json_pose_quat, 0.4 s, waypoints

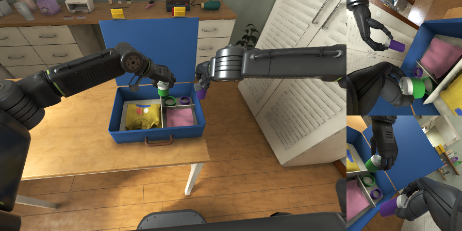R 544 -149 195, 22 -15 -96, 95 27 18, 31, tips 13 18 104, 18 61 105, 4 63 105, -11 57 102, -23 59 91. L 598 1 149, 42 1 -91, -1 100 1, 43, tips 12 -14 104, 18 -69 105, 3 -69 105, -10 -64 102, -23 -65 92. Base. Camera 130 -6 542, 62 -5 -79, -8 -100 0
{"right": {"position": [0.544, -0.149, 0.195], "rotation": [0.136, 0.603, 0.786, 0.007], "gripper": 0.031, "thumb": [0.013, 0.018, 0.104], "index": [0.018, 0.061, 0.105], "middle": [0.004, 0.063, 0.105], "ring": [-0.011, 0.057, 0.102], "little": [-0.023, 0.059, 0.091]}, "left": {"position": [0.598, 0.001, 0.149], "rotation": [0.216, -0.005, 0.976, 0.004], "gripper": 0.043, "thumb": [0.012, -0.014, 0.104], "index": [0.018, -0.069, 0.105], "middle": [0.003, -0.069, 0.105], "ring": [-0.010, -0.064, 0.102], "little": [-0.023, -0.065, 0.092]}, "base": [0.000, 0.000, 0.000]}

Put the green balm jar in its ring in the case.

{"right": {"gripper": 0.016, "thumb": [0.014, 0.037, 0.099], "index": [0.017, 0.049, 0.102], "middle": [0.004, 0.056, 0.103]}, "left": {"position": [0.616, -0.020, 0.122], "rotation": [0.215, 0.001, 0.977, 0.003], "gripper": 0.028, "thumb": [0.012, -0.035, 0.099], "index": [0.018, -0.057, 0.104], "middle": [0.003, -0.061, 0.103], "ring": [-0.010, -0.063, 0.102]}}
